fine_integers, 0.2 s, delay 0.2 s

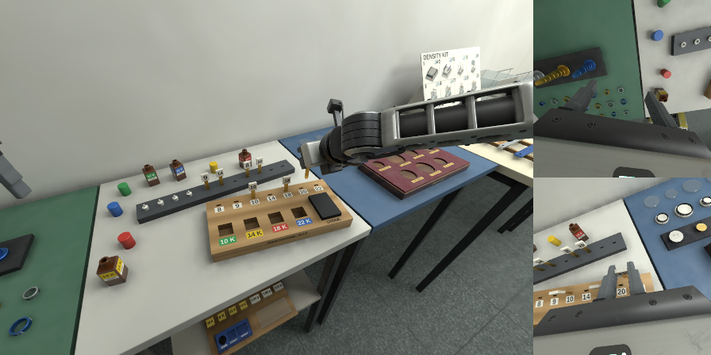R 569 -127 931, 68 19 -70, 27 -96 0, 19. L 402 438 1003, 0 0 -100, 0 -100 0, 85. Base. Camera 126 -4 1240, 78 -3 -63, -4 -100 0
56914,-12660,93062,-27812,-3902,-11593,1914,40240,43822,100283,31398,-27,23,8500,0,0,0

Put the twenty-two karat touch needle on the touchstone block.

56310,-15508,91764,-27961,-3630,-11634,1526,40239,43839,100247,31405,-26,22,8500,-18,4,2
